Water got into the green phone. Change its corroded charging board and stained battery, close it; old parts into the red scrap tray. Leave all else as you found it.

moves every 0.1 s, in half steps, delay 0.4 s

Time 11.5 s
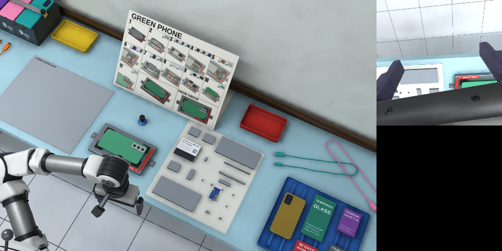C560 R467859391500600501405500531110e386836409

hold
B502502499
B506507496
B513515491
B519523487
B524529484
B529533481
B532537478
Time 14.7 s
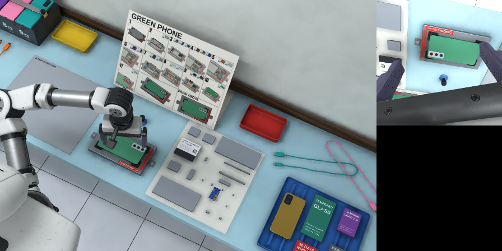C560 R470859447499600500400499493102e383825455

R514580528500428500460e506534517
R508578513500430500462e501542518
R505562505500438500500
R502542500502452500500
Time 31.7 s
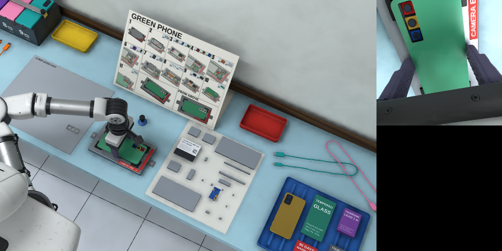C560 R461901463500600501458501409075e370836455

R498482502
R490478513
R480480529
R464486551
R450492570
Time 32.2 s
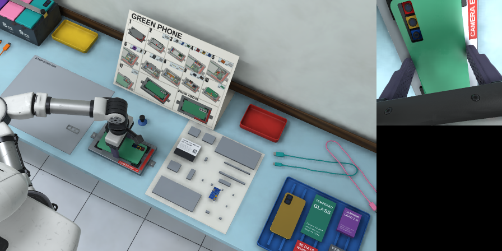C560 R461899463500600501458501409075e370835454

R442496581500502500500
R439498586
R437500588
R437502588
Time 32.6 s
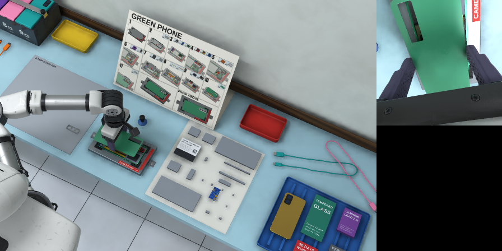C560 R454896473500600500458500409075e365836452

R439504586500502500500
R439506586
R439508588
R439512586502502500500
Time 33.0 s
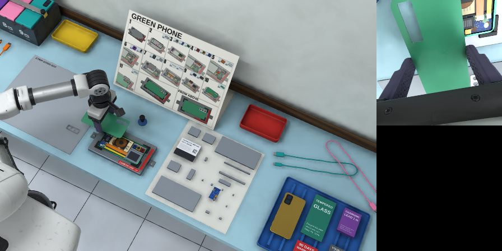C560 R441896491500600500457500410075e359839450

R444524579
R452534566
R470540542
R489538519
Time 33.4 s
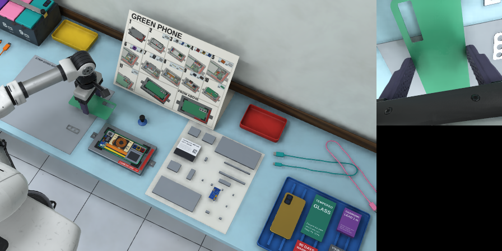C560 R429897508500600499456500410075e359843450

R499526506
R500514502500502500500
R500508500
R500504500500500500514
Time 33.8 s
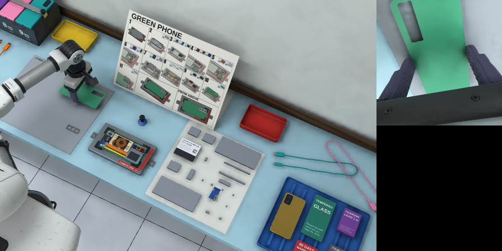C560 R421905520500600500456500410075e360848452

R500506500500500500506
hold
hold
R502506500
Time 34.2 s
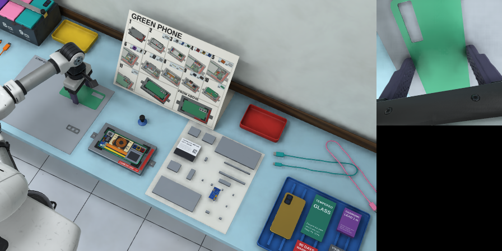C560 R420907520500600500455501411075e360848452

hold
hold
hold
hold
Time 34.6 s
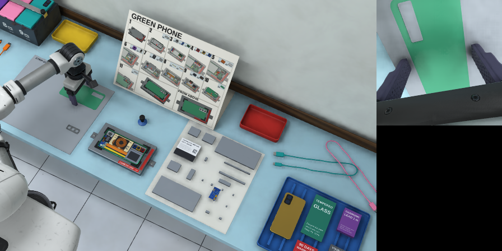C560 R420907520500600501455501411083e360848452

R502492498
R502478498
R505464493500508500500
R513458482500520500500
R533462456500542500500
R552470433500560500471
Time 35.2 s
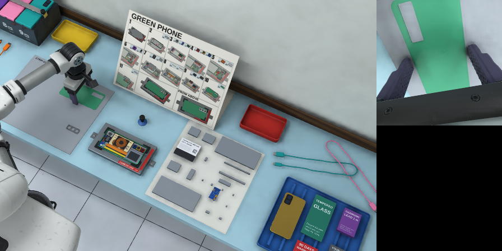C560 R421905520500600500455500411081e360847452

R562482416500570500500
R565490410500572500500
R568494409498572500500
R570496409498570500500
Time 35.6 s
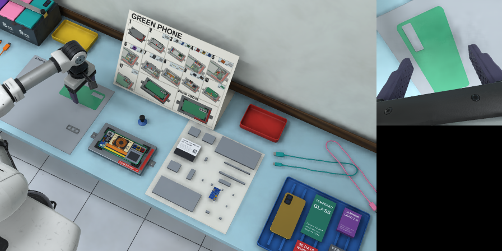C560 R427897511500600501432500427081e359844451

R568498409498570500500
R567500411500570500500
R565504412500570500500
R562506418498570498500
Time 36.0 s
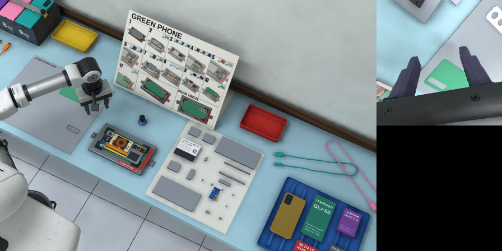C560 R441895492500600500404500472052e360843451

R547508436498560498500
R533510456498548500500
R517508478500528500500
R505506493
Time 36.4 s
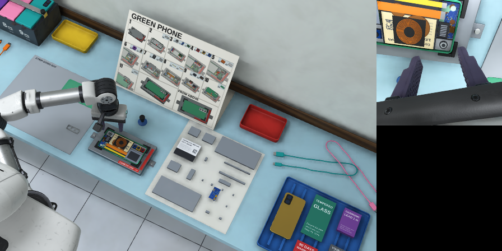C560 R455896473500600501403500524052e366844455

R500504500
hold
hold
hold
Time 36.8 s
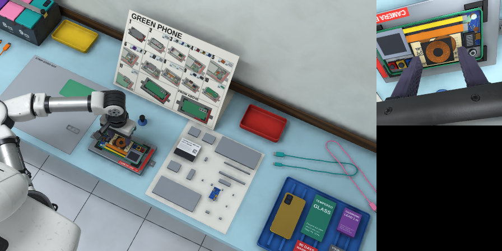C560 R460898467500600500411500545052e369846457

R500510498498502500500
R502518498498504500500
R502520498
R502514498
R500510500
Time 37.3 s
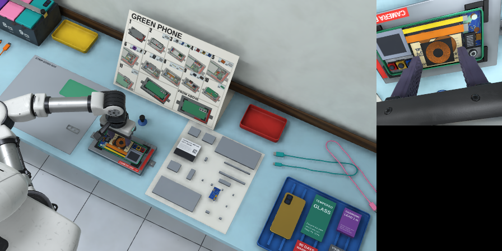C560 R460899467500600500411500545052e369847457

R500508500
hold
hold
R500504500500500502500
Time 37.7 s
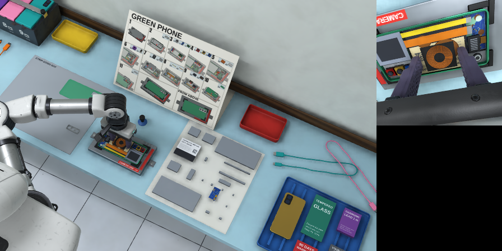C560 R460902467500600499412501547052e369848457

hold
hold
R498502500500500500495
hold
hold
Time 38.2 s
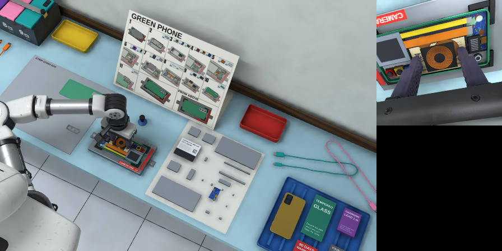C560 R460902467499600500412499547052e370848458

R500504500500500500505
R500504500500500500505
hold
R500502500498500500505
R500502500498498500500
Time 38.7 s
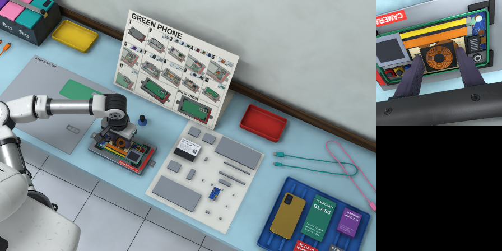C560 R460902467500600500412499547046e370848457

R500502500500494500500
R500500500500492500500
R500498500500490500500
R500496500
R500494500
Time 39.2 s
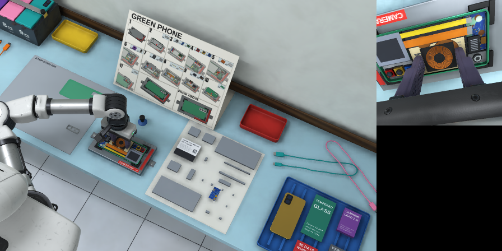C560 R460902467500600500411500545045e370848457

hold
R500498500
hold
hold
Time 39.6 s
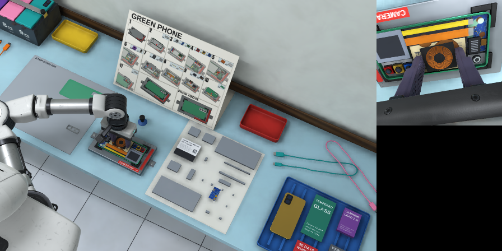C560 R460901467500600500409500541045e370847457

R500490500
R498480502
R486476510
R471480520
R449486535500502500500
R430492549
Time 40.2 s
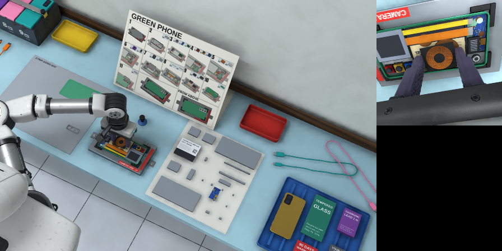C560 R460900467500600500409500541045e370846457

R419498557500502500500
R415502561500504500500
R412506562
R415510561500502500500
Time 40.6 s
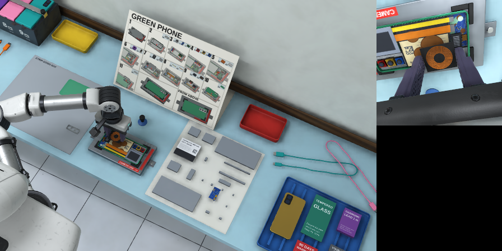C560 R450896474500600500409500542045e362846453

R424524554500502500500
R435536547
R460542529502502500500
R482540512502504500500
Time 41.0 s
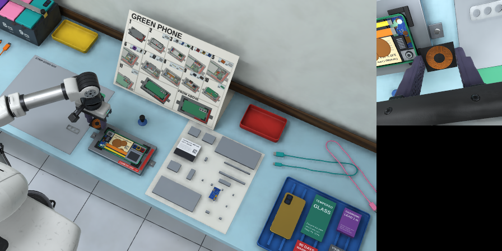C560 R434896486500600500410500544045e351850446

R496528501
R500514500
R502506500
R500504500500500500515
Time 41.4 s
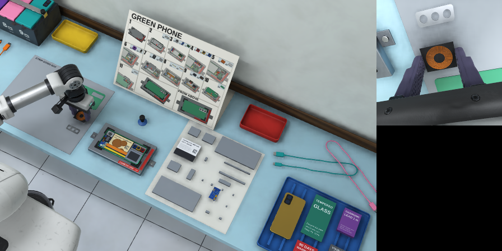C560 R422904494500600500411500545045e347854443

R500504500500500500506
hold
hold
hold
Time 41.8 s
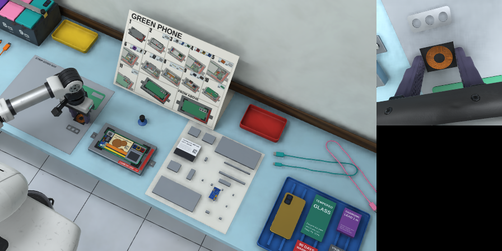C560 R422907494500600500411500546045e347855443

hold
hold
hold
R498490502
R500478500
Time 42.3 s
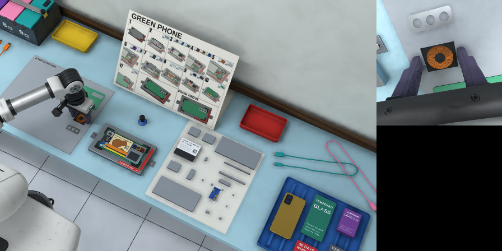C560 R422907494500600500411500547051e347855443

R507464495
R518460486
R541464467
R566472449500500500507
R579482439
R586490433
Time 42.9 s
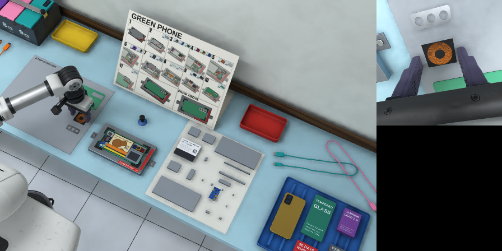C560 R423901493500600500411500546051e347852443

R587494432
R587496432
R587498432498500502500
R587502432
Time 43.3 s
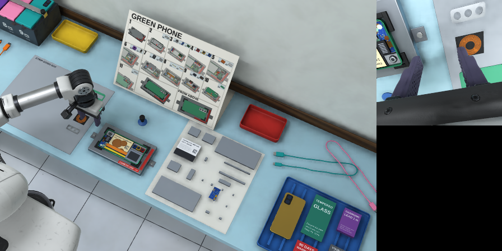C560 R439896480500600501411500546058e354848448

R584504433
R579504439
R561506452
R541510467
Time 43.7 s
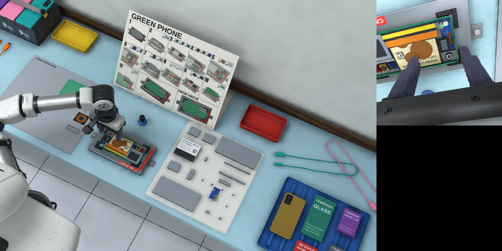C560 R456896467499600500411499546058e368845456

R520510485
R507508495
hold
hold
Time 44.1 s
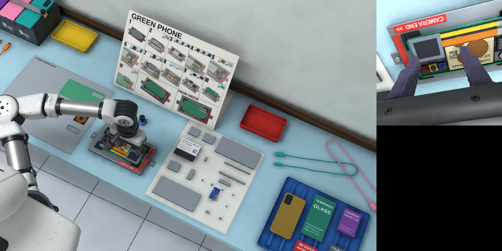C560 R470897455499600500411499546058e381843461

hold
R500508500502502500500
R500514500
R500516500
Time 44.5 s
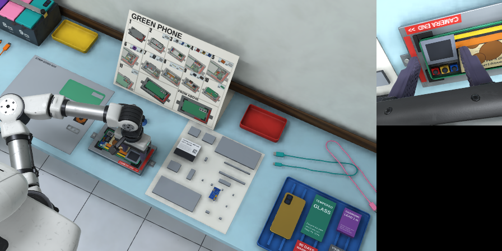C560 R472898454499600500411500546058e382844461

R500512502
R500508502
R502506500
R507504497
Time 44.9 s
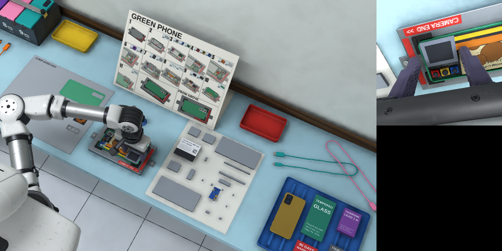C560 R472901454499600501412499547058e382845461

R511500493
hold
R504498499
R504496499
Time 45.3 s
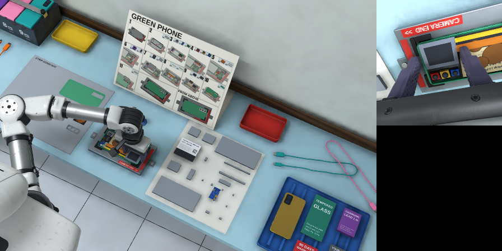C560 R473902454499600501412499547058e382845462

R502496498
R496496501
R492498503
R492496503
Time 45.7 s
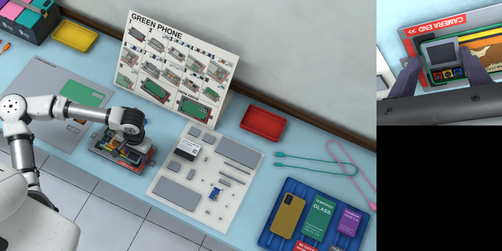C560 R473901454499600501412499547059e383845462

R496496501
R500496502
hold
hold
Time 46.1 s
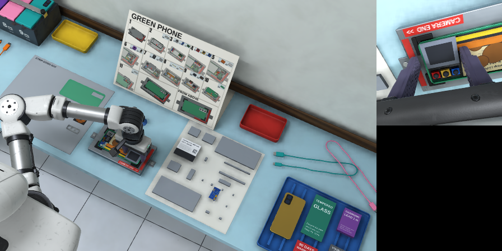C560 R472901454499600501412499547058e382845461

hold
R498504500
R498506500498502500496
hold
R500502500500500500500
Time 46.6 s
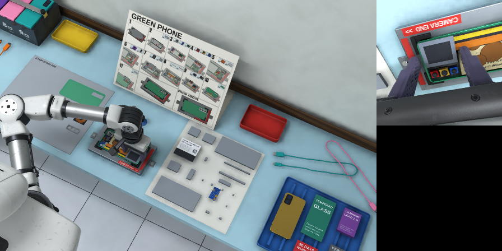C560 R472900455499600501412499547058e382845461

R500500500
hold
R500502500
R500506500
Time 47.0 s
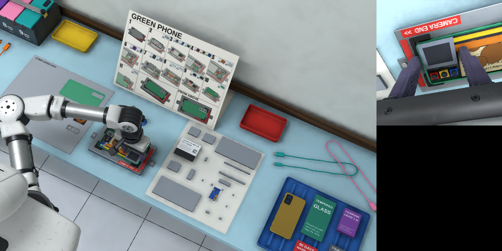C560 R472901454499600500412499548054e381845461

hold
R500502500500500500503
R500502500500500500496
hold
hold
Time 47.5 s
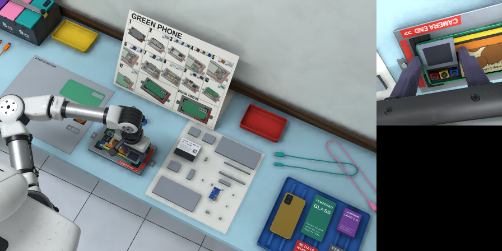C560 R472902454500600500412500548054e381846461

R500502500500500500496
R498500502500500500496
hold
hold
R498500502500500502496
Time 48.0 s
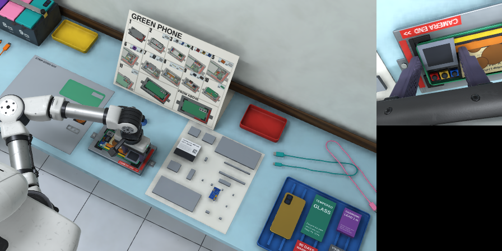C560 R472902454500600500412500548050e381846461

hold
hold
hold
R496496501
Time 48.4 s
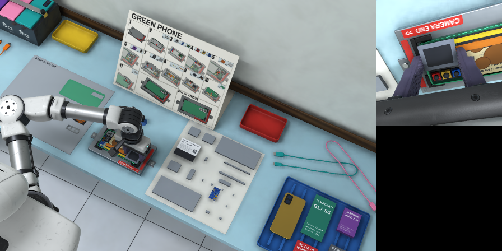C560 R472902454500600500412500548049e381846461

R496492501
hold
hold
R497498504
hold
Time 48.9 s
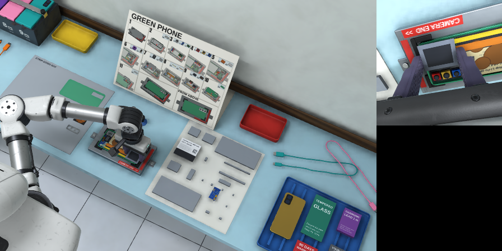C560 R472901454500600500412500548048e381846461

hold
R496502501
R498506502
R500504500
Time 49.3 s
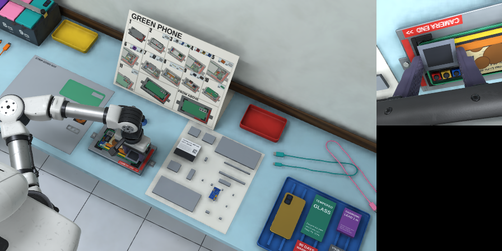C560 R472901454500600499412500548048e381845461

R502500500
R502496498
R502492498
hold
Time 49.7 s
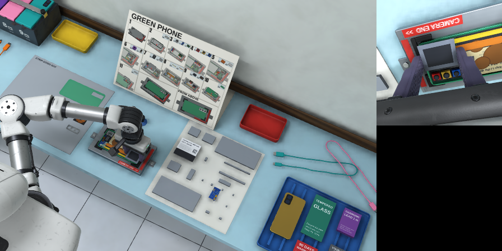C560 R472902454500600500412500548048e381846461

hold
hold
R500490500
R498482502
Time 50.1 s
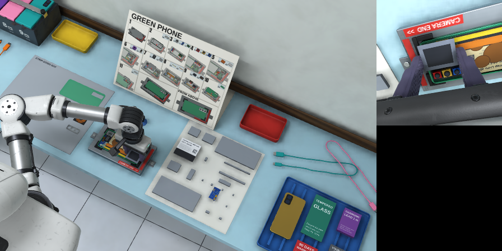C560 R473900454499600500412500548048e382845462

R484480512
R466484523
R446488541
R428492554
R416496563500498500500
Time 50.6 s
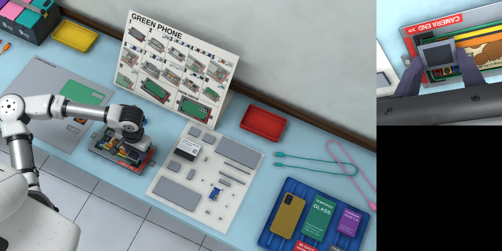C560 R472898454500600500412500548048e381844461

R412500566
R412500568
R412500566
R412502566
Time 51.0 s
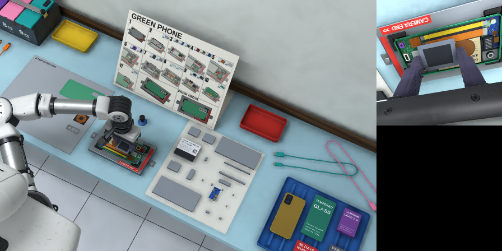C560 R457896466500600500412500547048e367845456

R412504568
R412504568
R412506566502498500500
R412508566
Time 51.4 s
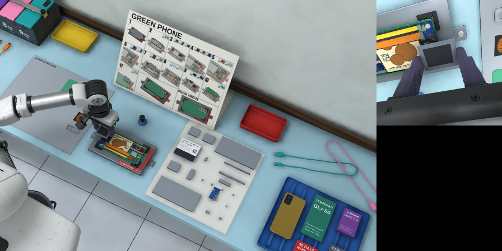C560 R438896480500600499412500547048e354848448

R412512564
R419522561500500500500
R430534553
R454542536
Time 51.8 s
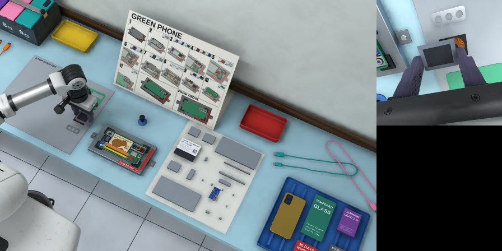C560 R419897495500600500411500546048e346851442

R479540517
R495528505
R500514500
R500506500
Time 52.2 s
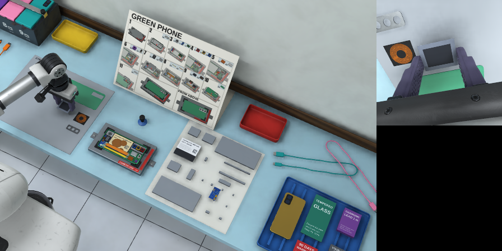C560 R405902505500600499411500546048e343855440

R500508500500500498514
R500508500498498498506
R500508500498500500500
hold
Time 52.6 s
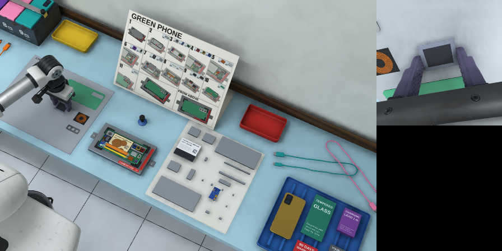C560 R404907506499600500411499546048e343856439

hold
hold
hold
hold
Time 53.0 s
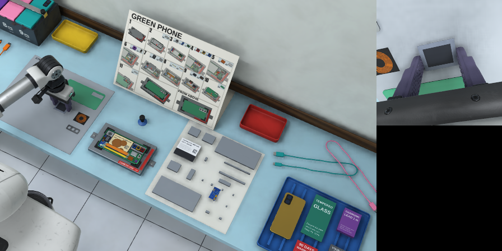C560 R404907506499600500411499547054e343856439

R498496500
R498482500
R505466497
R514458488
R535464469
R558470450500500500540
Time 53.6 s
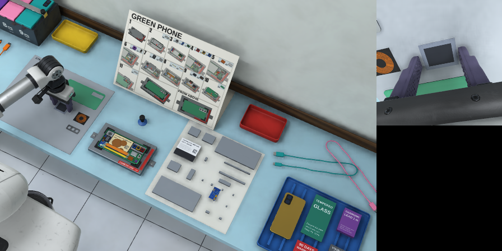C560 R404905506500600500411500546054e343856439

R572480437500500500540
R576488432500500500540
R579492430500500500540
R579494430498500500540
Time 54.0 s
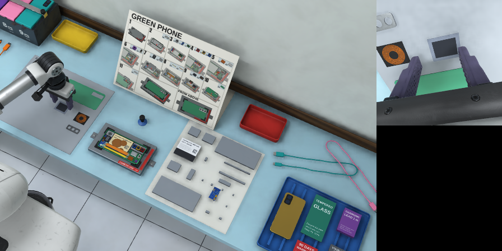C560 R409898502500600500411500546054e343851440

R579498430498500500537
R577500430
R579500430
R578500432500502500500
